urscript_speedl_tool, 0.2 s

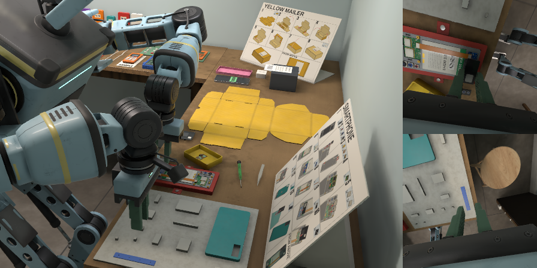R -96 537 640, 0 100 0, -24 0 -97, 22. L -86 626 1002, -2 100 0, -97 -2 24, 23. Base. Camera 676, 2 48 88, 100 -4 0

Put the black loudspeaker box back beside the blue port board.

speedl(in_tool([0.000, 0.000, 0.000, 0.00, 0.00, 0.00]), a=5) # right
rq_move(204) # right
speedl(in_tool([0.045, 0.001, 0.047, 0.00, 0.00, 0.00]), a=5) # left
rq_move(255) # left
set_base([0.000, 0.000, 0.00])
